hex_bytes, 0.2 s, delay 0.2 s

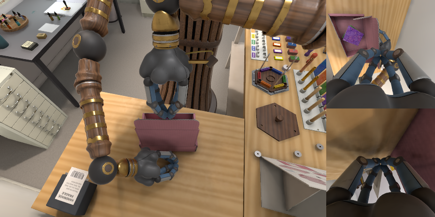R 3 688 164, 74 64 21, 49 -73 48, 5, tips 0 -13 178, 13 0 177, 0 12 178, -12 0 178. L -10 413 247, -2 90 -43, 68 -31 -67, 6, tips 0 13 179, 13 0 179, 0 -13 179, -13 0 179. Base. Camera 728, -5 85 53, 100 5 0

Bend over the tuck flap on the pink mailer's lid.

7FD80E822800800800FFF8008008008008008008008008008008008007EA7E6807800800800FB7800800800800800800800800800800800800800800800
